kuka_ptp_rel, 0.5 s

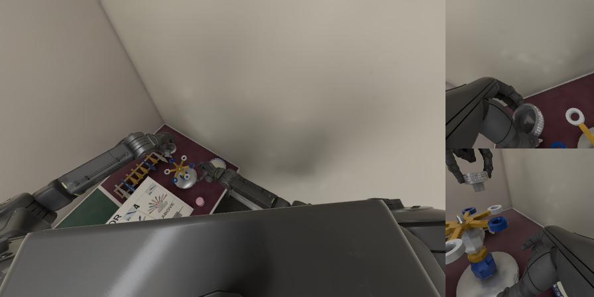R joints 6 12 -53 78 14 -14 61, 388 99 68, -6 75 -66, 100 8 0, 49, tips 13 -2 105, 12 82 106, 6 37 63, -9 34 56, -18 33 50. L joints 27 54 -55 113 26 -55 45, 471 204 194, 1 0 -100, -97 25 -1, 39, tips 13 -9 104, 20 -61 106, 5 -60 105, -9 -34 48, -18 -34 43. Torso joints 909. Base. Head -5 61. Camera 119 -4 782, 48 -4 -88, -9 -100 0

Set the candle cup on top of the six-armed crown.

R: PTP_REL {A1 0.90, A2 0.19, A3 -0.92, A4 -0.73, A5 1.07, A6 0.52, A7 0.04}
R: GRIP(48.4)
L: PTP_REL {A1 -7.83, A2 4.31, A3 0.91, A4 9.43, A5 -7.86, A6 -3.00, A7 8.60}
L: GRIP(24.0)
L: SET_ring({ring_x 0.2, ring_y -0.8, ring_z -0.9})
L: SET_little({little_x -0.3, little_y -0.9, little_z -0.8})
